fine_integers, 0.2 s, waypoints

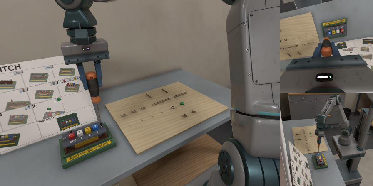R 433 215 1082, 2 1 -100, 9 100 1, 31. Camera 14 280 1270, 77 -41 -49, -49 -87 -4
43319,21512,108245,1467,31186,137,3097

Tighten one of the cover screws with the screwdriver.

43288,21777,107781,8958,29968,-49,2170
